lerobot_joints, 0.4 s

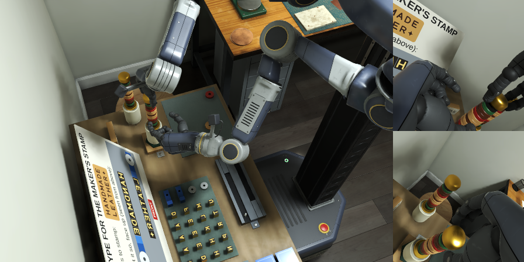R joints 14 95 -103 70 75 -108 138, 547 -166 1079, 0 0 -100, 7 -100 0, 42, tips 14 18 124, 24 75 125, 6 75 126, -10 41 59, -22 40 52. L joints -61 81 130 89 9 -74 -48, 535 -93 1048, 15 -95 -26, -99 -16 0, 34, tips 15 -13 125, 15 -81 126, 6 -44 75, -10 -40 66, -21 -39 60. Torso joints 692. Base. Camera 669 549 2022, -19 -50 -85, -94 35 0
{"right_j1.pos": 14.4, "right_j2.pos": 95.0, "right_j3.pos": -102.5, "right_j4.pos": 69.9, "right_j5.pos": 75.1, "right_j6.pos": -108.4, "right_j7.pos": 138.3, "right_grip.pos": 44, "right_thumb_x.pos": 14.2, "right_thumb_y.pos": 17.9, "right_thumb_z.pos": 124.2, "right_index_x.pos": 23.6, "right_index_y.pos": 75.1, "right_index_z.pos": 125.1, "right_middle_x.pos": 6.1, "right_middle_y.pos": 75.4, "right_middle_z.pos": 125.6, "right_ring_x.pos": -10.0, "right_ring_y.pos": 40.7, "right_ring_z.pos": 58.5, "right_little_x.pos": -22.0, "right_little_y.pos": 40.5, "right_little_z.pos": 52.5, "left_j1.pos": -61.4, "left_j2.pos": 81.1, "left_j3.pos": 130.4, "left_j4.pos": 89.4, "left_j5.pos": 9.3, "left_j6.pos": -73.5, "left_j7.pos": -47.6, "left_grip.pos": 36, "left_thumb_x.pos": 15.1, "left_thumb_y.pos": -12.8, "left_thumb_z.pos": 124.6, "left_index_x.pos": 15.5, "left_index_y.pos": -80.6, "left_index_z.pos": 125.6, "left_middle_x.pos": 5.9, "left_middle_y.pos": -43.6, "left_middle_z.pos": 74.8, "left_ring_x.pos": -9.9, "left_ring_y.pos": -39.8, "left_ring_z.pos": 66.4, "left_little_x.pos": -21.5, "left_little_y.pos": -39.2, "left_little_z.pos": 60.0, "t1.pos": 691.6, "forward.pos": 0.0, "left.pos": 0.0, "turn_left.pos": 0.0}

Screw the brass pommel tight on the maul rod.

{"right_j1.pos": 15.5, "right_j2.pos": 96.9, "right_j3.pos": -104.6, "right_j4.pos": 72.8, "right_j5.pos": 75.7, "right_j6.pos": -105.2, "right_j7.pos": 135.5, "right_grip.pos": 46, "right_thumb_x.pos": 14.3, "right_thumb_y.pos": 16.8, "right_thumb_z.pos": 124.2, "right_index_x.pos": 23.6, "right_index_y.pos": 75.9, "right_index_z.pos": 125.1, "right_middle_x.pos": 6.1, "right_middle_y.pos": 76.5, "right_middle_z.pos": 125.5, "right_ring_x.pos": -10.0, "right_ring_y.pos": 40.6, "right_ring_z.pos": 63.9, "right_little_x.pos": -21.3, "right_little_y.pos": 38.8, "right_little_z.pos": 58.5, "left_j1.pos": -61.5, "left_j2.pos": 81.1, "left_j3.pos": 130.4, "left_j4.pos": 89.5, "left_j5.pos": 9.3, "left_j6.pos": -73.5, "left_j7.pos": -47.6, "left_grip.pos": 36, "left_thumb_x.pos": 15.2, "left_thumb_y.pos": -12.7, "left_thumb_z.pos": 124.5, "left_index_x.pos": 15.5, "left_index_y.pos": -80.8, "left_index_z.pos": 125.6, "left_middle_x.pos": 5.9, "left_middle_y.pos": -42.8, "left_middle_z.pos": 74.3, "left_ring_x.pos": -9.9, "left_ring_y.pos": -39.7, "left_ring_z.pos": 66.3, "left_little_x.pos": -21.1, "left_little_y.pos": -39.9, "left_little_z.pos": 59.7, "t1.pos": 691.3, "forward.pos": -0.1, "left.pos": 0.0, "turn_left.pos": 0.0}
